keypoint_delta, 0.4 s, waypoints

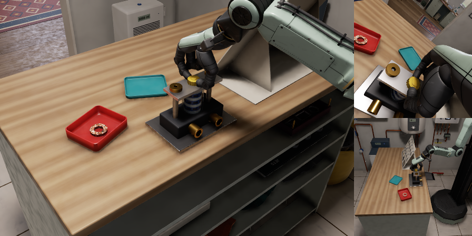R 53 501 775, 0 100 0, -63 0 78, 11, tips 21 35 129, 24 75 130, 8 54 76, -13 51 68. Camera 628, 1 62 79, 100 -2 0

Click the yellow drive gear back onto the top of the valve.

R500513500493499508507499491t505525487i505475485m500500499r500499500
